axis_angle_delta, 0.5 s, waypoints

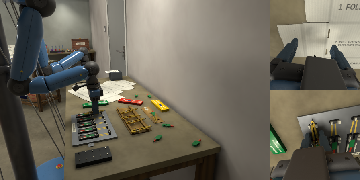R 258 -252 31, 0 0 -100, -24 -97 0, 26. L 400 287 57, 0 0 -100, 0 -100 0, 94. Base. Camera -60 -1129 441, 52 80 -31, 83 -55 -2

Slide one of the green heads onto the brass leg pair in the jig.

right position: 1.7 0.3 1.7; rotation: 0.17 -0.03 -0.99 4.0; gripper: 3.8
left position: 0.0 0.0 0.0
base: 0.0 0.0 0.0
